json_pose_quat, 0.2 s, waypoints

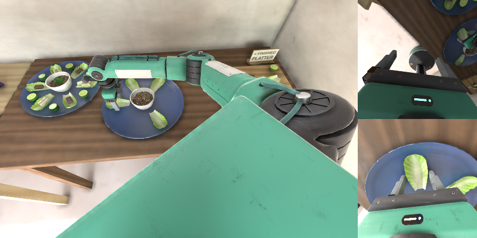R 666 -127 25, 0 0 -100, 82 -58 0, 63. L 609 203 350, 0 0 -100, 0 -100 0, 110. Head -40 58. Camera 109 -44 642, 40 -34 -85, -64 -77 0
{"right": {"position": [0.666, -0.127, 0.025], "rotation": [0.003, -0.888, -0.460, 0.000], "gripper": 0.063}, "left": {"position": [0.609, 0.203, 0.350], "rotation": [0.000, 1.000, 0.000, -0.001], "gripper": 0.110}, "head": [-0.700, 1.011]}

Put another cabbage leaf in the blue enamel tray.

{"right": {"position": [0.662, -0.134, 0.058]}}
